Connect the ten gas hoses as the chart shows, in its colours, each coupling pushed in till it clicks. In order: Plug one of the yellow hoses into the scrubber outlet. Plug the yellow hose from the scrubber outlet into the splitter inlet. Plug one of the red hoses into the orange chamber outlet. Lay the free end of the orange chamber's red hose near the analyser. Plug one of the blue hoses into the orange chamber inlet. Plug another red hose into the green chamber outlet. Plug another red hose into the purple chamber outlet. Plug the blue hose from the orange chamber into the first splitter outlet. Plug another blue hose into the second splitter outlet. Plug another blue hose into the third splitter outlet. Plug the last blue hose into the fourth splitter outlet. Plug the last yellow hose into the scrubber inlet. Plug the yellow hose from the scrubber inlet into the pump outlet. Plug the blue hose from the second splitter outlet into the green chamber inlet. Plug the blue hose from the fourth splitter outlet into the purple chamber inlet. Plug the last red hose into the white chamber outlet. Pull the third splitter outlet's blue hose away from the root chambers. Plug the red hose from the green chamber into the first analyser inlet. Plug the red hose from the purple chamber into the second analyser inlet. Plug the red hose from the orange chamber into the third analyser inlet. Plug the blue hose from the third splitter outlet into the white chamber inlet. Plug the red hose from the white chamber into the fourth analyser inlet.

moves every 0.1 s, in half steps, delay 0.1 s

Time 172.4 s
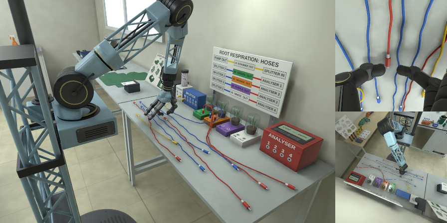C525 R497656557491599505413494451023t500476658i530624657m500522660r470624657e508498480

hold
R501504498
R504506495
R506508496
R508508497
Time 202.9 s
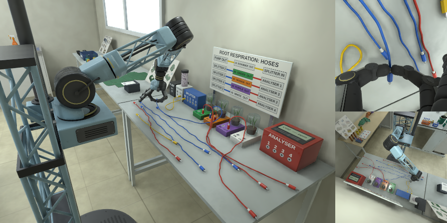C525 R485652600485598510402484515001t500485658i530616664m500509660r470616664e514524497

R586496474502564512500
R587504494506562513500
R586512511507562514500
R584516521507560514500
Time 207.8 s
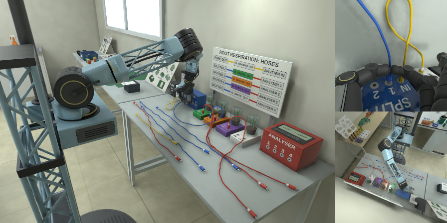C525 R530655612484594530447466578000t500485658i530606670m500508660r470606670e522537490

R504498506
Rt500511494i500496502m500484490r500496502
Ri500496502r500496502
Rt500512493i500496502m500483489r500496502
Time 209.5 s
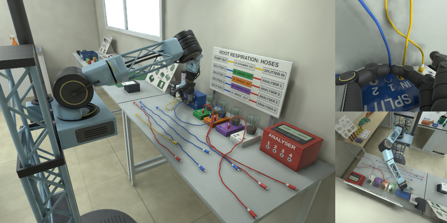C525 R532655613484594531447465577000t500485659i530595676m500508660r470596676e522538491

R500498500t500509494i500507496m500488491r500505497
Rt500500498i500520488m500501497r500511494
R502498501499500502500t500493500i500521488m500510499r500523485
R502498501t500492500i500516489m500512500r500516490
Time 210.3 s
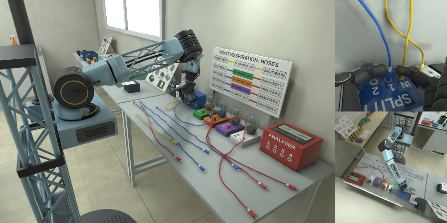C525 R532655613483594531447465578020t500477658i530621660m500520660r470625657e522538491

Rr500502498
Rr500498501
hold
Ri500503497r500501499
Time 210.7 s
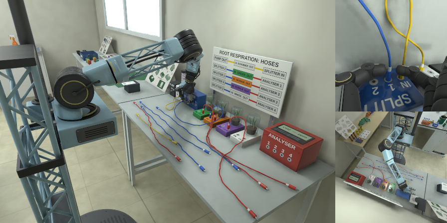C525 R532655613483594531447465578019t500478658i530620661m500520660r470622659e522538491

R501496498r500503498
R499482491i500503497
R498464484i500503497
R487446480501496498500i500503497
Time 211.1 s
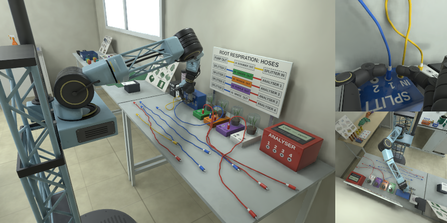C525 R532651611484594531447465578019t500478658i530619662m500520660r470624657e522535489

R470440479500490496500i500506494
R437452490496472490500i500507494e484452498
R406466503493456484500t500498500m500502500
R387476513492446482500i500504497
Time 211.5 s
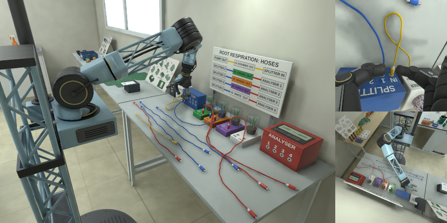C525 R520641609485595526431471567019t500478658i530622659m500520660r470625657e519524488

R381478512494444483500i500502498
R381478510494444483500i500501499
R383482513493444484500e462478545
R380490518493446486500i500501499e465492550
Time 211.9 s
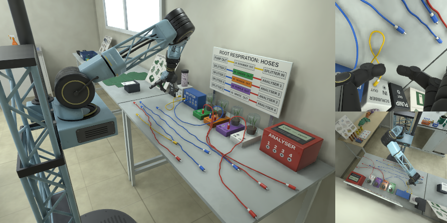C525 R495637611489598517407484533022t500476658i530624658m500522660r470625657e511517497

R383502522494446487500
R387518528497448490500
R390532533496450494500
R394540537496452494500
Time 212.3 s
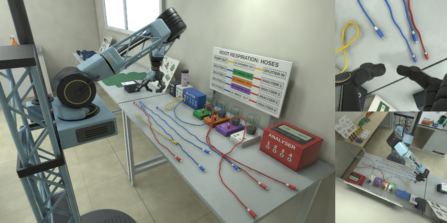C525 R471640617491599510400492496022t500476658i530625657m500522660r470625657e503519510

R398544539498454495500e463548571
R404548535500460496500
R421550531499466497500
R449548518500480500500
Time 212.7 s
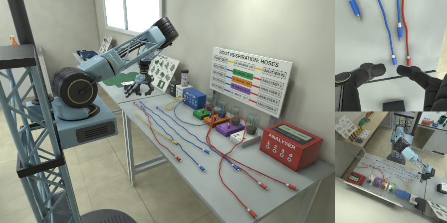C525 R451650625492600506406495466022t500476658i530625657m500522660r470625657e494529524

R483544506
R501526498502500501500
hold
hold
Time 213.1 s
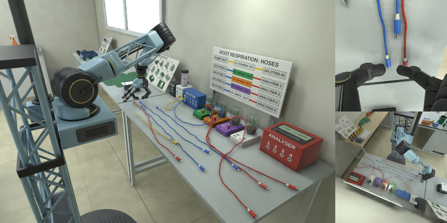C525 R449656625492599506407495463022t500476658i530625657m500522660r470625657e493533527

hold
hold
hold
R501502498500498500500
R503504497500496500500
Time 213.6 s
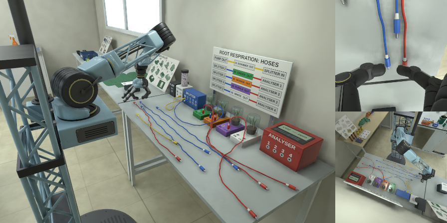C525 R448656625492599506407495463022t500476658i530625657m500522660r470625657e493533527

R506508496500494500500
R506508496500492500500
R506508496500492500500
R506508496500492500500
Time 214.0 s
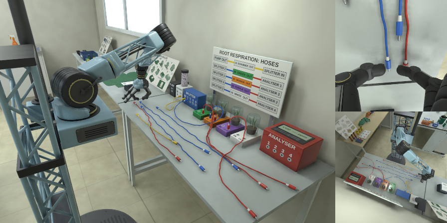C525 R450658625491599506409494458022t500476658i530625657m500522660r470625657e495534526

R504508495500492500500
R504508495501492498500
R504508495501494498500
R506508496500494500500
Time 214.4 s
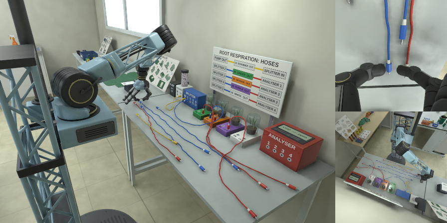C525 R451660624492600505412495453022t500476658i530625657m500522660r470625657e495535526

R506508496500494500500e510516497
R503510497500496500500e507514499
R501510498500496500500
R503510499500498500500
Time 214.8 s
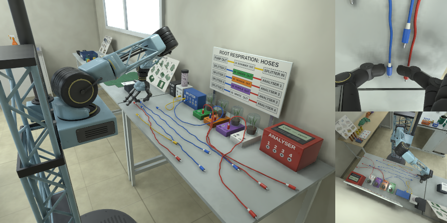C525 R451662623491600505413495450022t500476658i530625657m500522660r470625657e497538526

R501508498
R500508500
R500506500
R500506500
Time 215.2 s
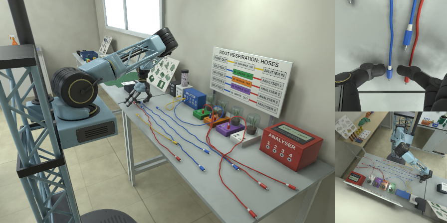C525 R452664623491600505414495450022t500476658i530625657m500522660r470625657e496539526

R500506500
R500506500
R500506500
R500506500
